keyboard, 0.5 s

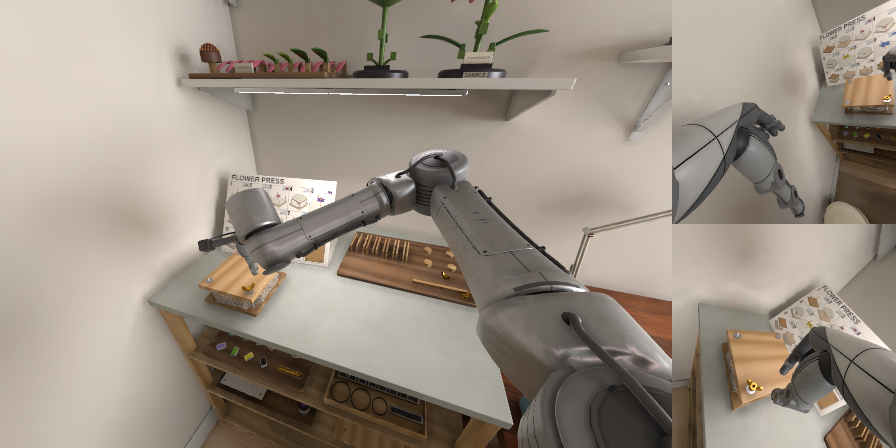R -210 393 467, -2 100 6, -45 -6 89, 13, tips 15 30 134, 17 71 136, 7 47 80, -11 43 71. L -470 179 174, 0 100 0, 45 0 -89, 104, tips 9 10 133, 25 -112 135, 6 -113 135, -11 -113 131. Base. Head -27 30. Camera 559, 0 51 86, 100 0 0

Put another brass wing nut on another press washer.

R> r10
